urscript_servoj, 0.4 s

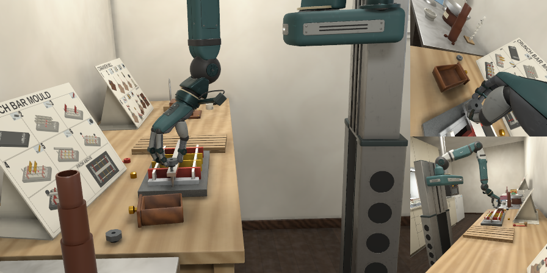R joints -37 62 117 -36 0, 430 296 95, 0 0 -100, 80 59 0, 24, tips 15 25 124, 24 63 125, 6 65 125. Torso joints 869. Base. Camera 183 1248 412, 16 -95 -26, -99 -15 -5
servoj([-0.6413, 1.0853, 2.0421, -0.6326, 0.0056])
rq_move(192)
set_thumb([0.015, 0.025, 0.124])
set_index([0.024, 0.063, 0.125])
set_middle([0.006, 0.065, 0.125])
set_torso([0.869])
set_base([0.000, 0.000, 0.0000])

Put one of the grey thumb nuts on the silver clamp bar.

servoj([-0.6424, 1.0988, 2.0322, -0.6360, 0.0063])
rq_move(230)
set_thumb([0.015, 0.041, 0.120])
set_index([0.023, 0.056, 0.123])
set_middle([0.006, 0.056, 0.122])
set_base([0.000, 0.000, -0.0003])
